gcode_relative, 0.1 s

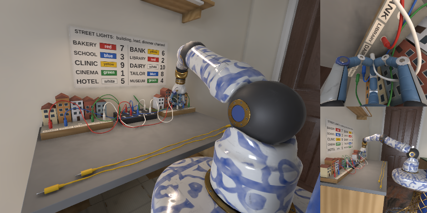R 654 -342 55, 17 -10 -98, 99 1 17, 3, tips 0 -10 131, 8 5 131, -8 4 131. Base. Camera -41 297 279, 79 -57 -25, -57 -82 4

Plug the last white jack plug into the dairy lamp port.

G91 G1 X-0.2 Y-0.4 Z2.3 A0.0 B0.0 C0.0 S27.8
M100 (thumb) 0.0 -2.9 -0.2
M100 (index) 3.7 2.2 0.5
M100 (middle) -3.9 2.2 0.6
